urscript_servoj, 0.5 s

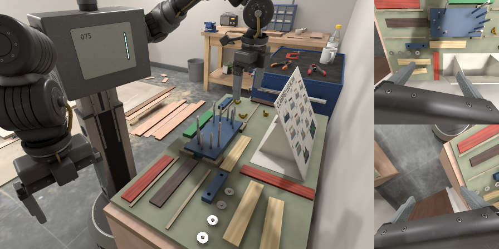R joints 120 35 -126 97 -70 22 149, 550 -315 247, 0 0 -100, 0 100 0, 110. L joints 125 15 -126 79 -72 38 150, 601 198 332, 0 0 -100, -1 100 0, 102. Torso joints 778. Base. Camera 918 -343 600, -62 57 -54, 69 73 -2
servoj([2.0992, 0.6044, -2.1928, 1.7016, -1.2156, 0.3866, 2.6022]) # right
rq_move(0) # right
servoj([2.1793, 0.2543, -2.1954, 1.3760, -1.2497, 0.6576, 2.6253]) # left
rq_move(19) # left
set_torso([0.778])
set_base([0.000, 0.000, 0.0000])

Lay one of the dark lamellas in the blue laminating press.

servoj([2.0993, 0.6052, -2.1924, 1.7045, -1.2152, 0.3847, 2.6040]) # right
servoj([2.2125, 0.5925, -2.2695, 1.6642, -1.2254, 0.4899, 2.6110]) # left
rq_move(133) # left
